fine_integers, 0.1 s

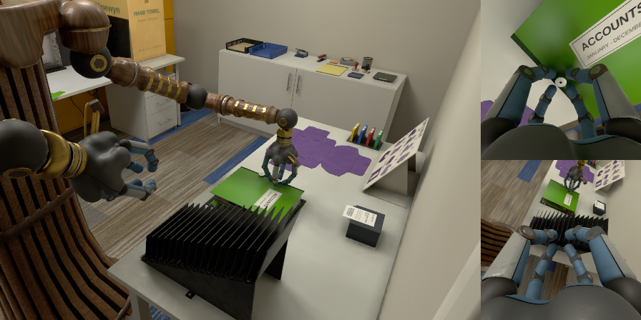R 533 -142 469, 14 78 -61, 86 -40 -31, 28, tips 0 -23 178, 24 1 179, 0 24 179, -23 0 179. L 705 529 81, 0 -1 -100, -5 -100 1, 35, tips 0 27 179, 27 0 179, 0 -27 179, -27 0 179. Base. Camera 921 -642 896, -27 81 -53, 94 35 6
53349,-14220,46941,-20496,-11046,-7201,2774,0,-2329,17832,2426,52,17884,-23,2405,17912,-2350,-40,17884,70475,52855,8065,31338,-776,-59,3461,0,2717,17866,2691,-40,17922,-29,-2703,17894,-2744,33,17884,0,0,0

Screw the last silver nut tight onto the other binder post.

53345,-14219,46939,-20490,-11043,-7202,2762,0,-2317,17827,2434,59,17881,-30,2454,17975,-2357,-39,17881,70464,52826,8025,31345,-839,-57,3323,0,2617,17866,2491,-40,17922,-34,-2690,17897,-2644,33,17884,12,-13,3
